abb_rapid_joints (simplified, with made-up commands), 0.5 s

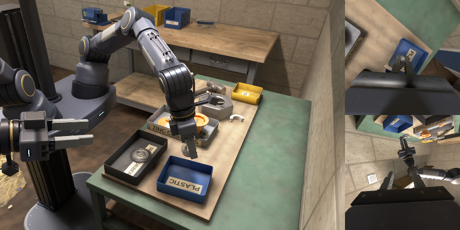R joints 61 13 23 106 64 72 53, 463 -316 1149, 63 75 -19, -77 64 0, 50. L joints -28 68 10 46 -39 66 76, 639 -93 991, 30 1 -96, 50 -85 15, 11. Torso joints 549. Base. Camera 821 -654 1501, -34 76 -55, 90 43 4
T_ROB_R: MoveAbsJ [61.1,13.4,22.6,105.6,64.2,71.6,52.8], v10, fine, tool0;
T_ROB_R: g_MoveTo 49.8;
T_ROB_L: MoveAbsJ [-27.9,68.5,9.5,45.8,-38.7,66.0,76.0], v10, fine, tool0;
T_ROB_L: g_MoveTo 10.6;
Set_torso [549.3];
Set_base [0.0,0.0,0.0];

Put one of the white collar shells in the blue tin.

T_ROB_R: MoveAbsJ [61.1,13.4,22.6,105.7,64.3,71.5,52.7], v10, fine, tool0;
T_ROB_L: MoveAbsJ [-32.0,76.8,7.6,42.2,-39.0,61.1,81.4], v200, fine, tool0;
T_ROB_L: g_MoveTo 7.9;
Set_base [0.0,0.2,0.0];
